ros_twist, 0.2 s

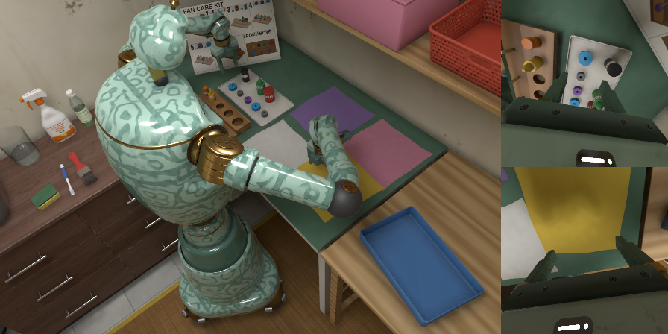R 390 -242 122, 0 0 -100, 0 -100 0, 110. L 466 435 137, 1 -1 -100, 100 0 1, 61. Base. Camera -168 -846 1237, 27 56 -79, 79 -59 -14

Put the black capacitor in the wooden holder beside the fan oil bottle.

right_twist: {linear: {x: 0.000, y: 0.000, z: 0.000}, angular: {x: 0.00, y: 0.00, z: 0.00}}
right_gripper: {position: 0.110}
left_twist: {linear: {x: 0.187, y: 0.025, z: -0.006}, angular: {x: 0.00, y: 0.00, z: 0.00}}
left_gripper: {position: 0.061}
cmd_vel: {linear: {x: 0.000, y: 0.000}, angular: {z: 0.00}}
